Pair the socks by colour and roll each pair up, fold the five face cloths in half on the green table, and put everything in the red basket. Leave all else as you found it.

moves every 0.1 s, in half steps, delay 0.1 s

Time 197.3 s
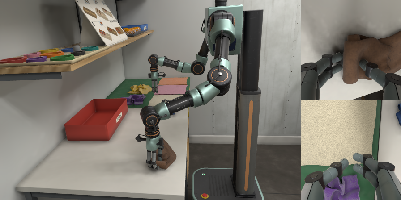C518 R501627685500600500483500401008t500487645i512512647m488511646e578586673 L498648482506599512545486588031t500524645i512477646m488476646e567563493

Lt500500501
hold
Lt500497500i500504500m500504500
L504498503502500498500t500495500i500505500
L503498505504500499500t500495500m500504500
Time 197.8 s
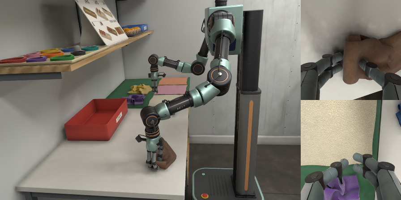C518 R501627685500600500483500401008t500487645i512512647m488511646e578586673 L498648481507599512545486588028t500524646i512478646m488478646e567564493

L503498507505500497500t500495500i500505500m500504500
L505498505505500497500t500495500i500505500m500504500
L505498505507500497500t500494500i500505500m500504500
L505498505507500497500t500495500i500505500m500505500
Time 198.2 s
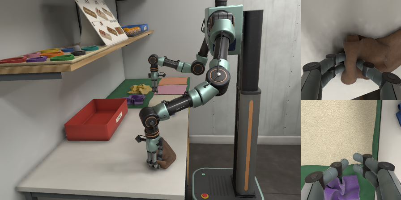C518 R501627685500600500483500401008t500487645i512512647m488511646e578586673 L498648482509598516545481588018t500518646i512484647m488482646e566564494

L503498507507500497500t500494500i500505500m500505500
L505498507505500497500t500494500i500505500m500505500
L505498507504500499500t500494499i500505500m500505500
L503500505506500499500t500493499i500506500m500505500
